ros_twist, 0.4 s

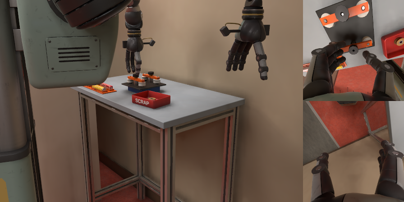R 563 62 183, 0 0 -100, 0 100 0, 126, tips 0 -75 145, 23 74 147, 0 74 147, -23 74 147. L 341 589 105, 1 -1 -100, 3 -100 1, 48, tips 0 33 144, 23 -27 146, 0 -34 147, -23 -27 146. Base. Camera 24 -720 353, 27 92 -28, 96 -29 -1

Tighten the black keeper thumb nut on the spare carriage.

right_twist: {linear: {x: 0.000, y: -0.001, z: 0.000}, angular: {x: 0.00, y: 0.00, z: 0.00}}
right_gripper: {position: 0.126}
right_thumb: {thumb_x: 0.000, thumb_y: 0.000, thumb_z: 0.000}
right_index: {index_x: 0.000, index_y: 0.000, index_z: 0.000}
right_middle: {middle_x: 0.000, middle_y: 0.000, middle_z: 0.000}
right_ring: {ring_x: 0.000, ring_y: 0.000, ring_z: 0.000}
left_twist: {linear: {x: -0.026, y: 0.046, z: 0.143}, angular: {x: 0.01, y: -0.01, z: 0.39}}
left_gripper: {position: 0.050}
left_thumb: {thumb_x: 0.000, thumb_y: -0.003, thumb_z: 0.004}
left_index: {index_x: 0.000, index_y: -0.002, index_z: 0.001}
left_middle: {middle_x: 0.000, middle_y: 0.009, middle_z: 0.000}
left_ring: {ring_x: 0.000, ring_y: 0.000, ring_z: 0.000}
cmd_vel: {linear: {x: 0.000, y: 0.000}, angular: {z: 0.000}}
